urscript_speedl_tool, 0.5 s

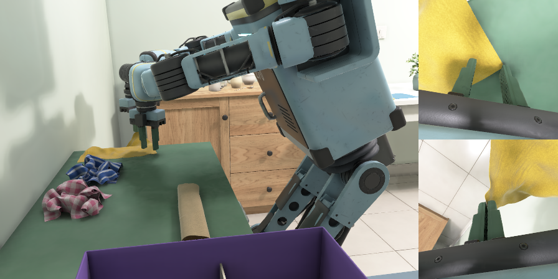R -288 336 1334, 1 100 0, -54 0 -84, 2. L -209 347 1138, 0 100 0, 89 0 -47, 36. Base. Camera 1153, -1 28 96, 100 4 0

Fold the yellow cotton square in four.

speedl(in_tool([0.000, 0.000, 0.000, 0.00, 0.00, 0.00]), a=5) # right
rq_move(249) # right
speedl(in_tool([-0.001, -0.007, -0.010, 0.00, 0.00, 0.00]), a=5) # left
rq_move(172) # left
set_base([0.000, 0.000, 0.000])
